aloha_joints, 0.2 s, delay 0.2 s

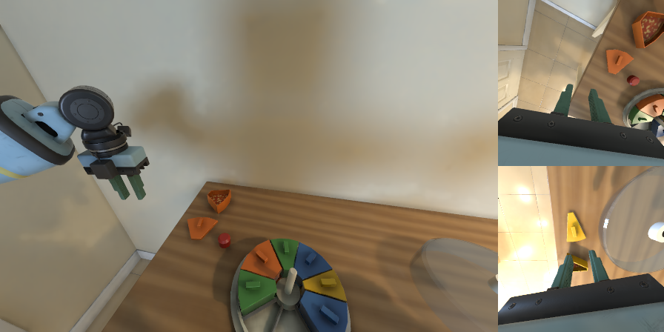R joints 114 114 -77 127 -82 101 -87, 241 -524 141, 1 0 -100, 98 19 1, 31. L joints 118 63 -74 107 99 -109 54, 449 351 199, 0 0 -100, 15 -99 0, 31. Torso joints 442. Base. Camera 182 15 477, 84 13 -53, 15 -99 0
[2.052, 1.106, -1.285, 1.873, 1.724, -1.903, 0.947, 0.28, 1.988, 1.996, -1.344, 2.219, -1.424, 1.770, -1.521, 0.28, 0.442, 0.000, 0.000, 0.000]

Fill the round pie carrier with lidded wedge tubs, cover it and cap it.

[2.053, 1.102, -1.285, 1.873, 1.723, -1.904, 0.950, 0.28, 1.987, 1.996, -1.348, 2.214, -1.426, 1.766, -1.526, 0.28, 0.442, 0.004, 0.031, -0.030]
